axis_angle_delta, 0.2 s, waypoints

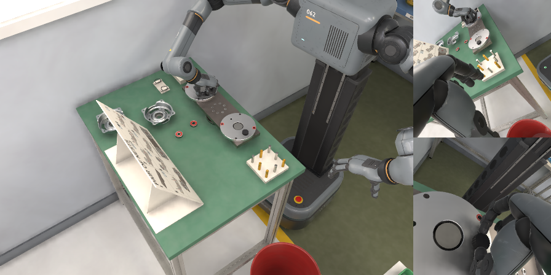R 396 -311 61, 0 0 -100, -91 43 0, 10, tips 18 27 108, 25 62 109, 6 45 63, -14 43 56. L 449 380 242, 0 0 -100, 0 100 0, 96, tips 17 13 122, 29 -106 123, 6 -107 125, -18 -107 121. Base. Camera 1109 502 1124, -41 -47 -78, -74 68 -3

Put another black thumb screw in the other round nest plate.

right position: 0.2 0.0 -0.1; rotation: 0.02 -0.01 -1.00 28.1; gripper: 0.0; thumb: 0.1 0.7 -0.3; index: -0.1 -0.8 -0.4; middle: 0.0 -0.1 0.1; ring: 0.0 -0.1 0.0
left position: 0.0 0.0 0.0
base: 0.0 0.0 0.0
